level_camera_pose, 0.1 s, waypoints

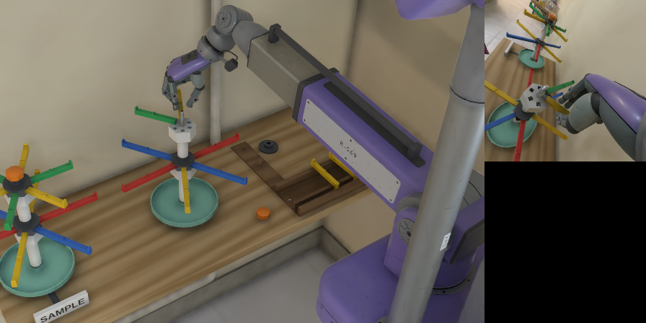R -104 1008 1335, -4 100 -1, -99 -4 -15, 17, tips 14 31 122, 24 64 123, 6 63 123, -8 29 65, -17 31 57. Base. Camera 1297, 2 66 75, 100 -3 0
R474752584496600499401496485017t500500500i500500500m500500500r500500500l500500500 B500500500

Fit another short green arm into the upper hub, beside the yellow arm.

R489747587497600497401497486017t500499500i500501500r500501507l500500507
